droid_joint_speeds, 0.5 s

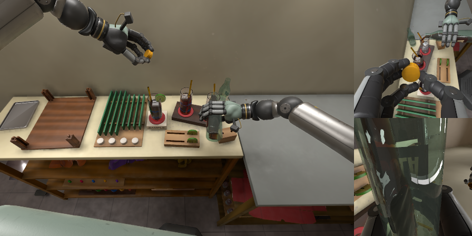R joints 56 42 -74 82 -36 41 43, 569 -31 189, -2 96 -27, 5 27 96, 0, tips 0 -7 141, 23 -1 142, 0 5 145, -23 -1 141. L joints 88 56 -72 91 -62 21 138, 654 196 381, 32 -67 -67, -95 -20 -25, 25, tips 0 18 144, 23 -15 146, 0 -25 146, -23 6 140. Torso joints 863. Base. Head 8 52. Camera 131 11 722, 61 9 -79, 14 -99 0

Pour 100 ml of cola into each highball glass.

[0.01, -0.01, 0.01, 0.00, -0.02, 0.00, 0.03, 1.00, 0.000, 0.000, 0.000, 0.000, 0.000, 0.000, 0.000, 0.000, 0.000, 0.000, 0.000, 0.000, 0.00, 0.00, 0.00, 0.00, 0.00, 0.00, 0.00, 0.92, 0.000, 0.000, 0.000, 0.000, 0.000, 0.000, 0.000, 0.000, 0.000, 0.000, 0.000, 0.000, 0.000, 0.000, 0.000, 0.000, 0.00, 0.00]
